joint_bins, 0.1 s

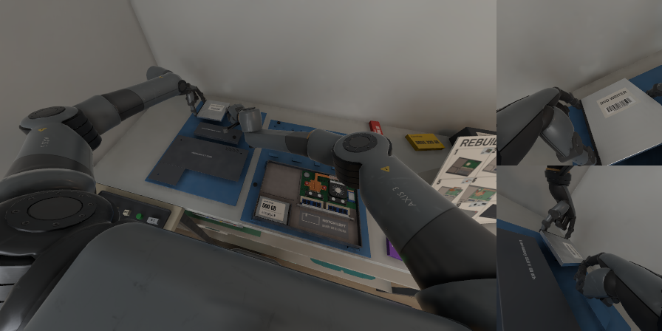R joints 79 4 -102 52 22 -24 89, 666 238 24, 27 20 -94, 77 55 33, 0, tips 35 77 94, 30 110 121, 6 40 65, -13 38 60. L joints 49 66 -56 70 81 -40 23, 705 431 44, 1 -21 -98, -99 -11 1, 55, tips 17 2 124, 28 -95 125, 6 -44 75, -13 -40 67. Torso joints 634. Base. Head 15 57. Camera 118 20 556, 53 15 -84, 27 -96 0

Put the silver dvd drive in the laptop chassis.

128 133 129 134 126 126 129 0 128 128 128 128 128 128 128 128 128 128 128 128 128 129 128 132 125 128 133 146 128 128 128 128 128 128 128 128 128 128 128 128 128 128 128 128 128 128
